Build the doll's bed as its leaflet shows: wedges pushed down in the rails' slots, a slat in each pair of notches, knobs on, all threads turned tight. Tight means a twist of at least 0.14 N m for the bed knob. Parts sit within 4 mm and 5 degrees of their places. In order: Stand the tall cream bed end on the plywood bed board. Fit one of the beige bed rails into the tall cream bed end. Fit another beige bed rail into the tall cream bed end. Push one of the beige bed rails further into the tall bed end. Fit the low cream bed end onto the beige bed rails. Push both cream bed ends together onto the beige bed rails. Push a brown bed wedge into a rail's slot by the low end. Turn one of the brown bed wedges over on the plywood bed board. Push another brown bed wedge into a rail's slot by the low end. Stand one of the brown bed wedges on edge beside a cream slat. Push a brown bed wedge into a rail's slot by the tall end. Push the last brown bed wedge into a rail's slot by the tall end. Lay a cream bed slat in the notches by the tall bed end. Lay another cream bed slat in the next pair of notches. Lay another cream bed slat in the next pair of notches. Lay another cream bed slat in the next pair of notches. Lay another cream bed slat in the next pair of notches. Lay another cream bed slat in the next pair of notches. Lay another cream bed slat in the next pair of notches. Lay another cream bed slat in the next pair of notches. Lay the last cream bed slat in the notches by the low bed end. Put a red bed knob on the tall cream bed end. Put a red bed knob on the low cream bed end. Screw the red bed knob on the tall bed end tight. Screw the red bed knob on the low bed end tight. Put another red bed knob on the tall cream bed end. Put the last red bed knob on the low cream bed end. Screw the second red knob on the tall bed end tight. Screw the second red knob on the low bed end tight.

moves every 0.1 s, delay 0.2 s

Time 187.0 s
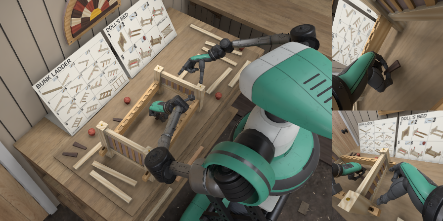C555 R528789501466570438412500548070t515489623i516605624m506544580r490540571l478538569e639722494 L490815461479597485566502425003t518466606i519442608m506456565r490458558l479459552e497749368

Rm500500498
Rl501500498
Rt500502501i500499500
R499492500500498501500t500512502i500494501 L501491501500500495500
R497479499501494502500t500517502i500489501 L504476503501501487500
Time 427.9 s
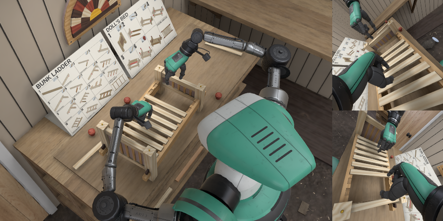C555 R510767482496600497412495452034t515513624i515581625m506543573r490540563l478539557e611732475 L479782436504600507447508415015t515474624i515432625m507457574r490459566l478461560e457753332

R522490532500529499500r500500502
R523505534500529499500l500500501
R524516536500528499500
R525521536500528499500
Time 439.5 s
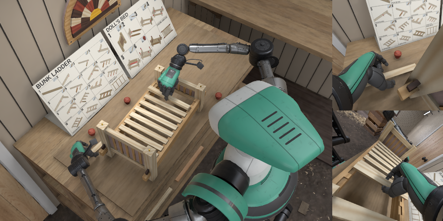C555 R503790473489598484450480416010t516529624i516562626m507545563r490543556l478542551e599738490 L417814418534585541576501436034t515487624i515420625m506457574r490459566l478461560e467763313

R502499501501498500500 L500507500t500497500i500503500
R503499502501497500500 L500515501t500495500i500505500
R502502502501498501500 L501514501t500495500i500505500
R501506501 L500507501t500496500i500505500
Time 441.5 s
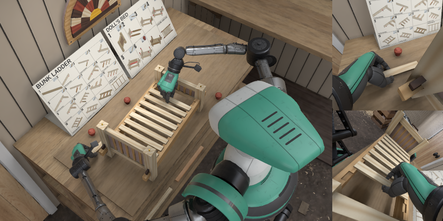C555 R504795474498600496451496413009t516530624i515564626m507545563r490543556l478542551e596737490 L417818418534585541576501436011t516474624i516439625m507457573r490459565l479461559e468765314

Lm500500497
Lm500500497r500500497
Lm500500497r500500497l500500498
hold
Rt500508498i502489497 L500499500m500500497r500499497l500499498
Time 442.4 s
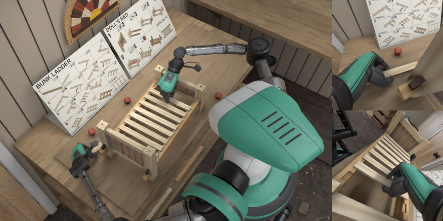C555 R504795474498600496451496413010t516530624i516564626m507545563r490543556l478542551e596737490 L417817418534585541576501435011t515474624i515440626m507456565r491459558l479460552e468765314

R501494501t500497500i499502500 L500445500i501506498m500499501r499499500l500499500
R501490500t500496500i500503499 L500445500t501492498i501508498
R501486501t500499500 L500444500t501493499i501507498
R500485500i500502499m500499503r500499502l500499502e499493500 L500444500t501492498i501508498
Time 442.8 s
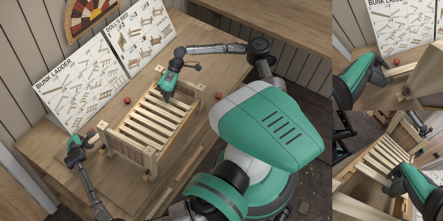C555 R504794474498600496451496413014t516527624i515567626m507545563r490543556l478542551e596736490 L417796418533585541577501436012t515474625i516439626m507455563r490458557l479459552e466756311

R500486500t499500500m500500506r500497504l500499503e499492500 L500444500t501494499i501506498r500500501l500500501e496479504
R501489500i500499500m500500506r500498506l501498506 L500445498500502500500m500501501l500501501e496479505
R501492500m500500506r500499504l500499504 L501445493502507501500e497482504
Rm499499505l500500502 L501451487503512502500m500500502r500500501e498487503
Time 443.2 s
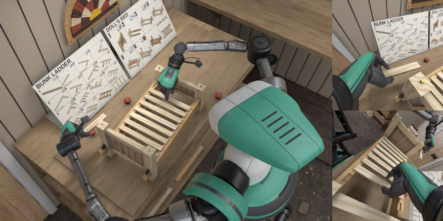C555 R504788474498600496451496413016t516526624i515570625m507544566r490542558l478541552e596734490 L417772418533585541577501436012t515474624i516439626m507455564r490458557l478458552e464749312

Rr500500502l500500502 L501462478505519504500e500492498
Rm500500502r500500502 L502478470507525505500
Rm500500502r500500502 L502496464507527505500i501507498l501500501
Rr500500502l501500501 L502509461507526505500t501492498i501508498m500500499r500500499l501500500
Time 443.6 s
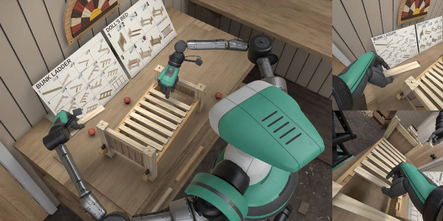C555 R505786475498600496451496413015t515526624i515569625m506543572r490541562l478540556e597733490 L418752413537585538564506424012t516474625i516439626m507456566r490458559l478459553e463743312

Rr500500502l501500501 L502521461506521504500t501491498i501509498m500500498
R500500500 L503529464504514502500t501489497i501510497r500499498l500499498
Rl500499501 L503531469502508501500t501489497i502512496m500500498r500499498
Rm500501500 L502528476501504501500t501490498i502510497r500499498
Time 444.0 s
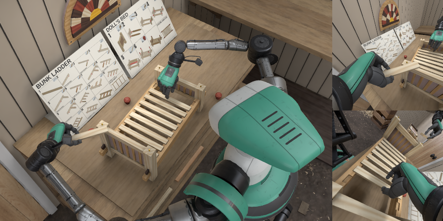C555 R504787474498600496451496413015t515526624i515569625m506543574r490540565l479540558e597733490 L419754396543584532532519407011t516474624i515439626m507455566r490458558l479460553e465746308

L502524482500502500500t501494499i501506498
L502519487m499500501r500500501l501500501
L501511492
Lm500500502r500501502l501501502
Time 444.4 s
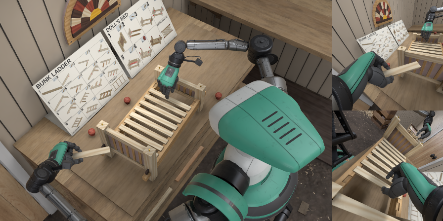C555 R504787474498600496451496413016t515526624i515569625m506543574r490540566l478539559e597733490 L420766385544584530524521405012t516474624i516440626m507455564r490457556l478459551e468751300

hold
hold
hold
R500497500e500503500 L500497500
R500491500e500508499 L500491500e501498503
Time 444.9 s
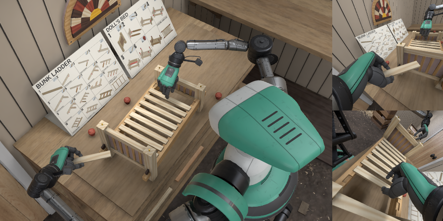C555 R504787474498600496451496413016t515526624i515569625m506544574r490540566l478539559e597733490 L420769383545584530524521405012t516474624i516439626m507456566r490458559l479459553e469752299

R501484500501500500500e501508498 L501483500e502495506
R501477500e500504496 L502477500500500501500e503492509
R501473499e498499495 L501472499e503488510
R501475499e498495495 L501474499e503486510
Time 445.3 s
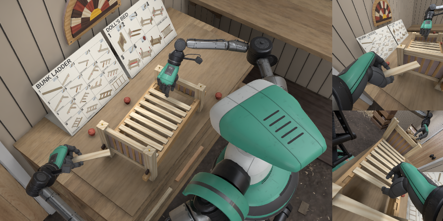C555 R504783475498600497451496413016t515526624i515569625m506544574r490540566l478539559e597735490 L420765384545584530524521405012t516474624i516439626m507455566r490458559l479460553e469750300

R501478500e498492495 L500478500e502485509
R500479500e497491495 L500480501e502484508
R500481501e497491495 L500481501e502484508
R500481500e497491495 L500481500e503484508
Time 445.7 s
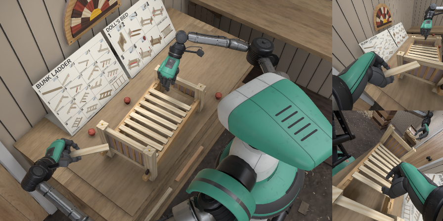C555 R505771474498600497451496413016t515526624i515569625m506544574r490540566l478539559e596733488 L421754383544585530524521405012t516474624i516439626m507455566r490458559l479460553e470745304

R500480499e496491494 L500480500e502483509
R500479500e495491494 L500479500e502483509
R500482500e495493493 L500481500e502484509
R500487500e495495493 L500487500e503486509
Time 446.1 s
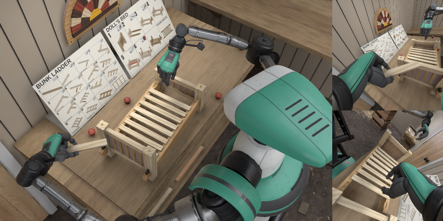C555 R505763474498600497451496413016t515526624i515569625m506544574r490540566l478539559e595730485 L421745383544585530524521405012t516474624i516439626m507455566r490458559l479460553e471738307

Re495502493 L500494501499500499500e503493508
R500499500500500499500 Le501500506
R500502500 L500502500
hold
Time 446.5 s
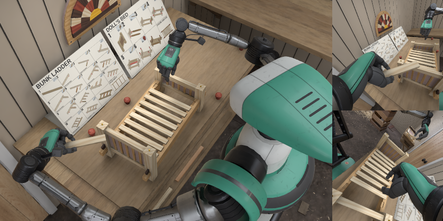C555 R504756474498600497451496413016t515526624i515569625m506544574r490540566l478539559e594728482 L420739384544585530525521405012t516474624i516439626m507455566r490458559l479460553e473732311

hold
hold
B499499496
B498497488
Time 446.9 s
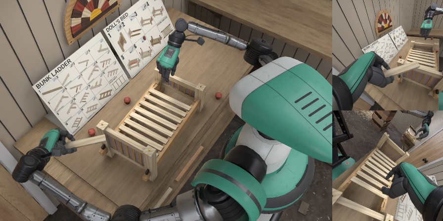C555 R504757475499600497451497413016t515526624i515569625m506544574r490540566l478539559e593729482 L420740384545584529525520405012t516474624i516439626m507455566r490458559l479460553e473733312

B496495476
B494492464
B492490454
L503498501 B490488445
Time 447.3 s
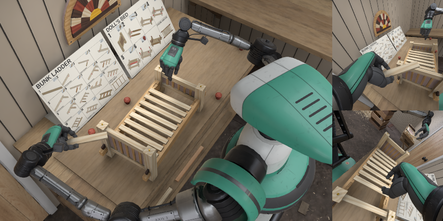C555 R509757477499600497448497415016t515526624i515569625m506544574r490540566l478539559e598729482 L422740389546584528521520404012t516474624i516439625m507455566r490458559l479460553e472733316

B488486437
B487485431
B486484426
B486484423
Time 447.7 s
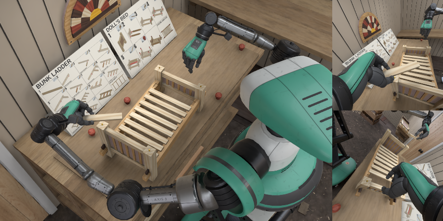C555 R535757488498600497435497424016t515526624i515569625m506544574r490540566l478539559e623729478 L434740415550584520506520402012t516474624i516439625m507455566r490458559l479460553e472733335

B485483421
L500499499501500500500 B485483421
B486484423
B487485427
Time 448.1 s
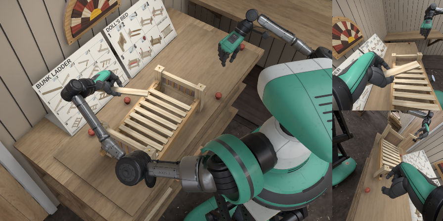C555 R573757496497600498419497441016t515526624i515569625m506544574r490540566l478539559e657729466 L459740448553584508483520403012t516474624i516439625m507455566r490458559l479460553e477733361

B488486433
B489487440
B491489448
B492491458
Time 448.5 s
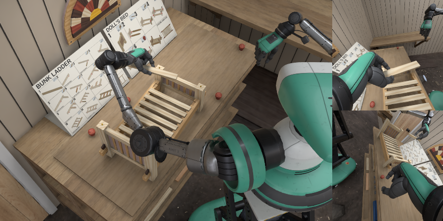C555 R610757495497600498408496460016t515526624i515569625m506544574r490540566l478539559e685729448 L488740473554584497463520410012t516474624i516439626m507455566r490458559l479460553e487733384

B494493469
B496495480
B499498491
hold
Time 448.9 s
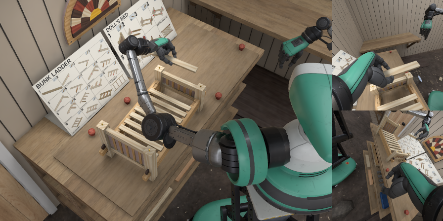C555 R632757491497600499404496472016t515526624i515569625m506544574r490540566l478539559e700729434 L509739485553584490451520415012t516474624i516439626m507455566r490458559l479460553e495733397

hold
hold
hold
hold
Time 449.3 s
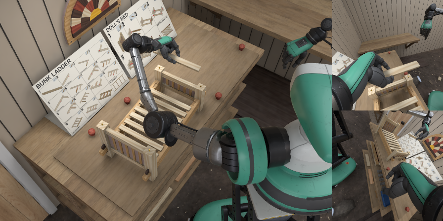C555 R634757490497600499404497474016t515526624i515569625m506544574r490540566l478539559e702729432 L510740486553584489450521416012t516474624i516439625m507455566r490458559l479460553e496733398

L498511497t500493499i501505499m500500501
L494526495
L494539496
L496546498
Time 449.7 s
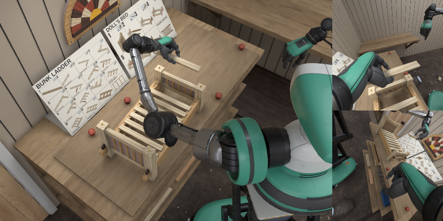C555 R635757490497600499404497474016t515526624i515569625m506544574r490540566l478539559e702729433 L510741486553584489450521416012t516474625i516439626m507456566r490458559l479460553e496734398

L499551499500499500500
L500551499
L500548499
L500544499t500494498i501507498
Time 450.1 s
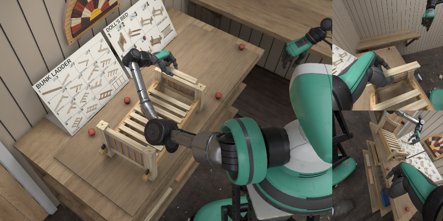C555 R634757490497600499404497474016t515526624i515569625m506544574r490540566l478539559e702729433 L508760485553584489450521416011t516473625i516438626m507456566r490458559l479460553e497741394

L500539499t500495498
L499534500
L500527500
L500521500
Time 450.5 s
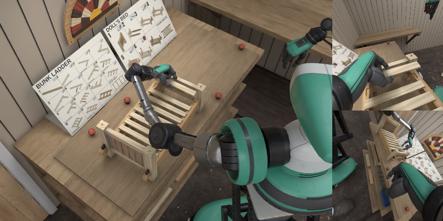C555 R634757490497600499404497474016t515526624i515569625m506544574r490540566l478539559e702729433 L508780484553584490451521416011t516473624i516438626m507456566r490458559l479460553e501746394

L500511500
L500503500
hold
hold
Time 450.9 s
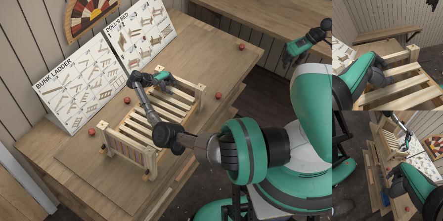C555 R634757490497600499404497474016t515526624i515569625m506544574r490540566l478539559e702729433 L508789485553584489450521416012t516474624i516439626m507456566r490458559l479460553e503747396

hold
L500502500501499500500
L500505500501498500500
L501507500
L501508499500499500500
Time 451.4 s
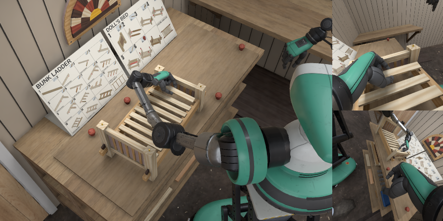C555 R634757490497600499404497474016t515526624i515569625m506544574r490540566l478539559e702729433 L508790485553584490451521415012t516474624i516439626m507456566r490458559l479460553e503748395

L502506499
L502503498
L501503499499501498500
L499504499498501497500
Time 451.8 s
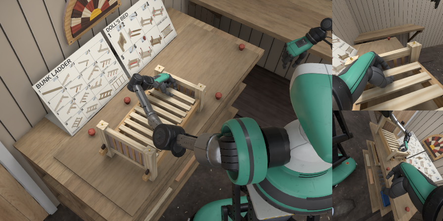C555 R634757490497600499404497474016t515526624i515569625m506544574r490540566l478539559e702729433 L509793484553584491453521415012t516474624i516439626m507456566r490458559l479460553e504749395

L499503498t501494499
L498501496498500500500
L498501497496500502500t501494499
L499501500494500504500t501494499i501509497m500500499
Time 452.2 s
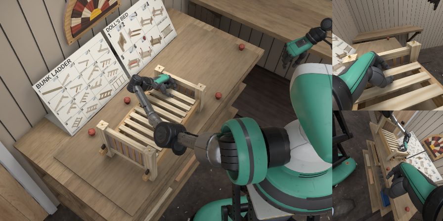C555 R634757490497600499404497474016t515526624i515569625m506544574r490540566l478539559e702729433 L509794484555583490452521415011t516473624i516439626m507456566r490458559l479460553e504748396

L500501501492500505500t501494499i501512497m500500498r500499499l500499499
L500502502492500505500t501492498m500500497r500499498
L500501502495500504500t501493499i501511497l500499498
Lt500494499i501509497
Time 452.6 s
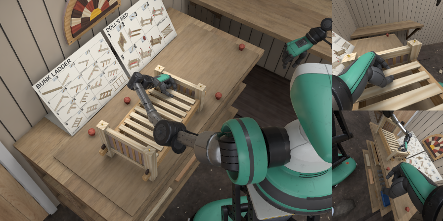C555 R634757490497600499404497474016t515526624i515569625m506544574r490540566l478539559e702729433 L508795484552584483452512413010t516472624i516438626m507455566r490458559l479459553e504747398

Lt500496499i501507498m499500500l501500500
Li501506498m499500502r500501501l500501501
Lt501494499i501508498
Lt501492498i502509497m500500501
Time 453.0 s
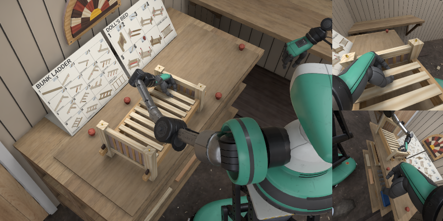C555 R634757490497600499404497474016t515526624i515569625m506544574r490540566l478539559e702729433 L509795484549585479451506413011t516473624i515438626m507455564r490457557l478458551e505745400

Lt500494499i501508498
Lt500495499i501507498
Lt500497500i500505499
Lt500499500i500502500
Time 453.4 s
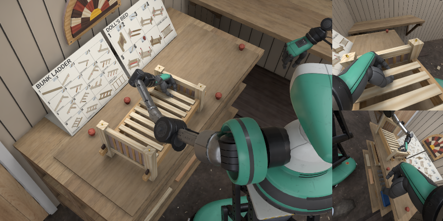C555 R634757490497600499404497474016t515526624i515569625m506544574r490540566l478539559e702729433 L508795484549585479451506413011t516473624i516438626m506456565r490458558l478459552e505745400

Lt500501500i501500500
L500499500i500499500
L500498500t500503500i500499500
L500494500t500503500i500498499
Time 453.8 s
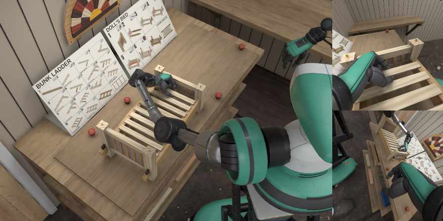C555 R634757490497600499404497474016t515526624i515569625m506544574r490540566l478539559e702729433 L508795484549585479451506413012t516473624i516437626m506456565r490458558l478459552e505745400

L501489501t500504500i500497499
L501481501t500502500i500496500m500500502r500500501l500500501
L501475501t499500500i499495500r500501503l501501502
L501469501t500498500i499494500m500500502r500500502e491492496
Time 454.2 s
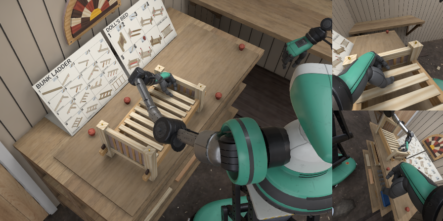C555 R634757490497600499404497474016t515526624i515569625m506544574r490540566l478539559e702729433 L508792484548585479451506413016t516477624i516436625m506456565r490458558l478459552e504745399

L500468500t499498500i499498500m500500502r500501504l501502503e490491496
L500470500m500500502r500501504
L500474500i500501500m500500502r500501505l500501502
L500477500m500500502r500500502l500500502
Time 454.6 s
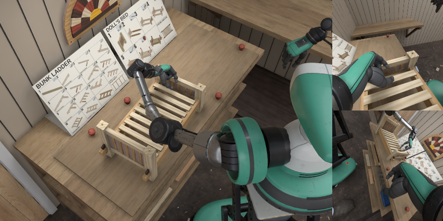C555 R634757490497600499404497474016t515526624i515569625m506544574r490540566l478539559e702729433 L508779485548585479451506413018t516475624i515430626m506456568r490459562l479461555e501743397

L500482500m500500502r500500502
L500490500i500501500m500500502
Lm500500502l500500502
Lm500500502
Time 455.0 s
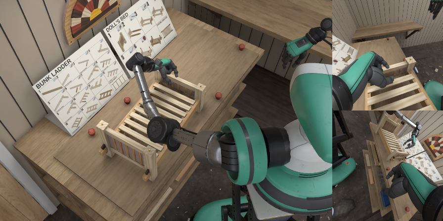C555 R634757490497600499404497474016t515526624i515569625m506544574r490540566l478539559e702729433 L509770485548585479451506413017t515475624i515431626m506456570r490460565l479462558e499740397

Lm500500502
Lm500500502
Lm500500502
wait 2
Lt500501500i500498500m500500501
Lt499508502i500489502m499500510
Lt499522502i501477501m498486535
Lt500531499i504470499m498459547
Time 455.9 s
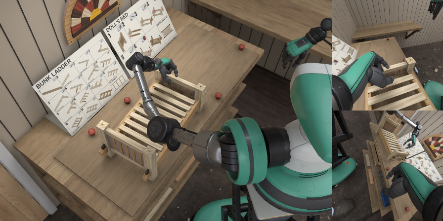C555 R634757490497600499404497474016t515526624i515569625m506544574r490540566l478539559e702729433 L508770485549585479451506413017t515475624i515431626m507456574r490460566l478462559e499740397

Lt501529497i507475497m499446540
Li506485497m501455517
Li505493498m502472503
Lm502487499
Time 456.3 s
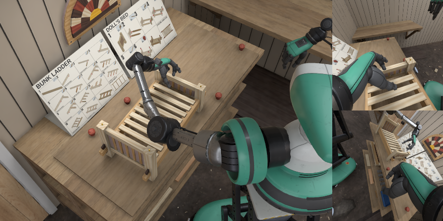C555 R634757490497600499404497474016t515526624i515569625m506544574r490540566l478539559e702729433 L508770485549585479451506413077t515504625i519401626m504423622r490460566l478462559e499740397

Lm501493500
Rt500499500i500501500m500500501
Rt500491502i500511502m499501510
Rt500478502i503523502m498514535
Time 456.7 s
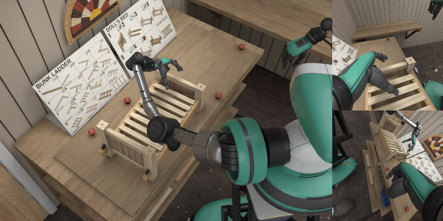C555 R634757490497600499404497474016t515526624i515569625m506544574r490540566l478539559e702729433 L508770485549585479451506413096t515512623i524394624m506395625r490460566l478462559e499740397

Rt500471500i506531499m497543548
Rt500471497i508525497m499558539
Ri506515497m502544518
Rm503524502
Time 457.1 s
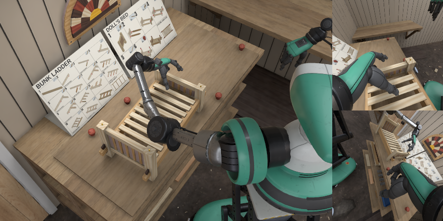C555 R634757490497600499404497474051t515507626i518591627m505556608r490540566l478539559e702729433 L508770485549585479451506413096t515512623i524394624m506394625r490460566l478462559e499740397

Rm502511499
hold
hold
Rm500501500 B501500502
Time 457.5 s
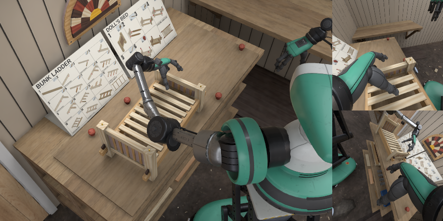C555 R634757490497600499404497474096t515489623i523606624m506603625r490540566l478539559e702729433 L508770485549585479451506413096t515512623i524394624m506394625r490460566l478462559e499740397

B504498511
B509494524
B514491539
B519488551
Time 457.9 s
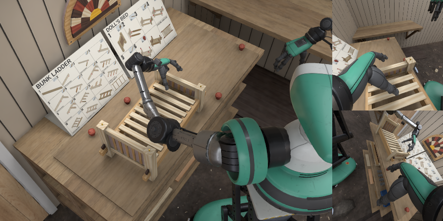C555 R633757491497600499404497473096t515488623i523606624m506606625r490540566l478539559e701729434 L507770484549585480452507412096t515512623i524394624m506394625r490460566l478462559e499740396

B523486561
B526485568
B527485573
L499500499500500499500 B528484574
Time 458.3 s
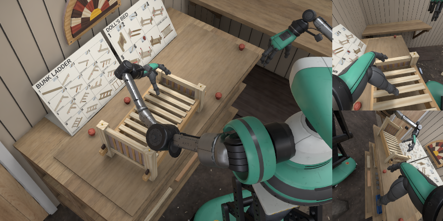C555 R618757502497600498409497459096t515488623i523606624m506606625r490540566l478539559e693729456 L494770477551585487465506406096t515512623i524394624m506394625r490460566l478462559e498740389

B527484572
B525485567
B522487560
B518489549
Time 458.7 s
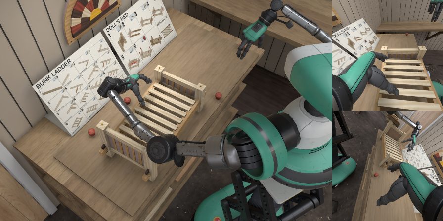C555 R591757514497600498420497440096t515488623i523606624m506606625r490540566l478539559e675729485 L476770462553584498487507401096t515512623i524394624m506394625r490460566l478462559e500740377

B513492537
B508495523
hold
hold
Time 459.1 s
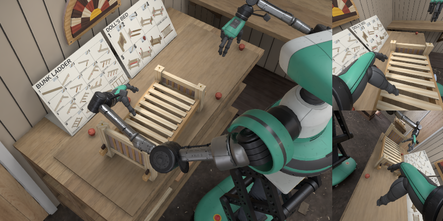C555 R572757519498600497430497429096t515488623i523606624m506606625r490540566l478539559e659729503 L466770451553584506502506400096t515512623i524394624m506394625r490460566l478462559e502740370

B500500500
hold
hold
hold
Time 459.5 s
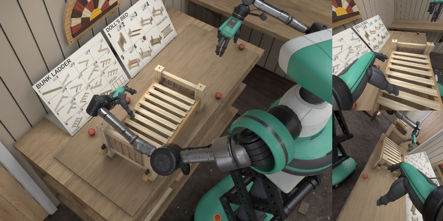C555 R570757519498600497431497428096t515488623i523606624m506606625r490540566l478539559e658729504 L465770448553584508503507400096t515512623i524394624m506394625r490460566l478462559e502740369

hold
hold
hold
hold
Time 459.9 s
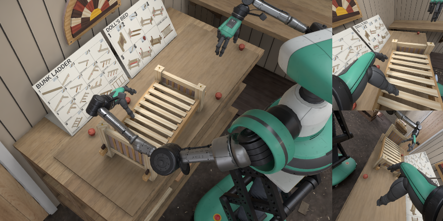C555 R570757519498600497431497428096t515488623i523606624m506606625r490540566l478539559e657729505 L465770449553584507504507400096t515512623i524394624m506394625r490460566l478462559e502740369

hold
hold
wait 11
R506507511500507500500t500511501i500495501m500494500 L513498506499498502500t500495501i500510501m500506500
R513515524500515499500t500516501i500489501m500488500 L527496513498496504500t500489501i500516501m500511500
